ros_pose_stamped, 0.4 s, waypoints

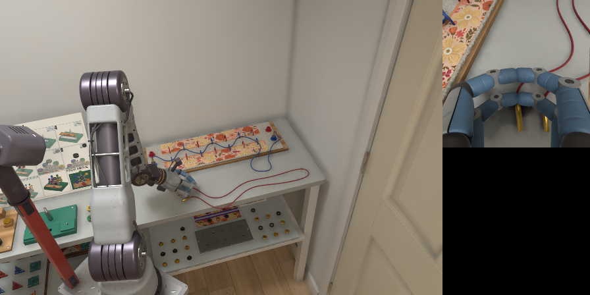R 746 108 23, 64 -33 -70, -45 -89 1, 0, tips 18 -4 131, 18 5 131, -18 7 131, -18 -5 132. Camera -12 -548 1082, 62 41 -66, 51 -86 -5
pose: {position: {x: 0.7456, y: 0.1080, z: 0.0234}, orientation: {x: 0.897, y: -0.211, z: 0.376, w: 0.093}}
gripper: {position: 0.0000}
thumb: {thumb_x: 0.0184, thumb_y: -0.0040, thumb_z: 0.1306}
index: {index_x: 0.0184, index_y: 0.0050, index_z: 0.1312}
middle: {middle_x: -0.0184, middle_y: 0.0069, middle_z: 0.1314}
ring: {ring_x: -0.0184, ring_y: -0.0048, ring_z: 0.1316}

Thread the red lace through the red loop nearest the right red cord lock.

pose: {position: {x: 0.7640, y: 0.0987, z: 0.0600}, orientation: {x: 0.897, y: -0.210, z: 0.376, w: 0.093}}
gripper: {position: 0.0005}
thumb: {thumb_x: 0.0184, thumb_y: 0.0172, thumb_z: 0.1116}
index: {index_x: 0.0184, index_y: -0.0274, index_z: 0.1001}
middle: {middle_x: -0.0184, middle_y: -0.0257, middle_z: 0.1006}
ring: {ring_x: -0.0184, ring_y: 0.0277, ring_z: 0.0999}
